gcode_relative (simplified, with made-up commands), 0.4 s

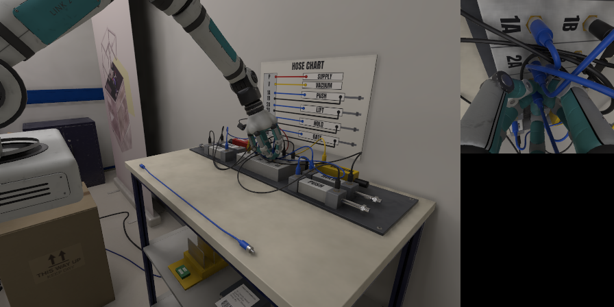R 716 -36 78, 26 -31 -91, 56 -72 40, 7, tips 0 -13 143, 11 -3 146, 6 8 144, -6 9 144, -12 -3 146. Base. Camera 130 -552 324, 59 75 -30, 79 -62 -1

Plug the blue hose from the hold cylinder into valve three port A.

G91 G1 X-0.6 Y0.2 Z-5.3 A0.0 B0.0 C0.0 S13.1
